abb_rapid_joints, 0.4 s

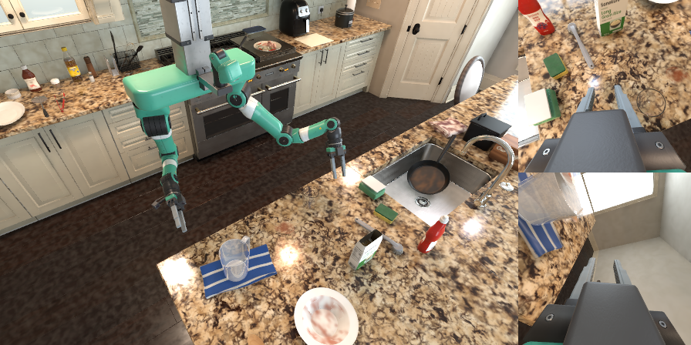R joints 22 -35 138 -158 21 88, 318 -294 214, 96 -25 -10, 1 -36 93, 34. L joints 42 42 80 -146 101 132, 468 447 187, 57 -21 -79, -33 -94 2, 37. Torso joints 402. Base. Camera 1053 -466 1159, -58 44 -69, 59 80 0
T_ROB_R: MoveAbsJ [22.3,-34.9,138.4,-157.6,20.9,88.3], vmax, fine, tool0;
T_ROB_R: g_MoveTo 34.2;
T_ROB_L: MoveAbsJ [42.4,42.2,80.1,-146.4,100.8,131.8], vmax, fine, tool0;
T_ROB_L: g_MoveTo 37.2;
Set_torso [402.4];
Set_base [0.0,0.0,0.0];

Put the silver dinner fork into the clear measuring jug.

T_ROB_R: MoveAbsJ [22.3,-34.9,138.4,-157.8,20.8,88.5], vmax, fine, tool0;
T_ROB_L: MoveAbsJ [56.0,39.8,84.2,-147.1,100.2,134.2], vmax, fine, tool0;
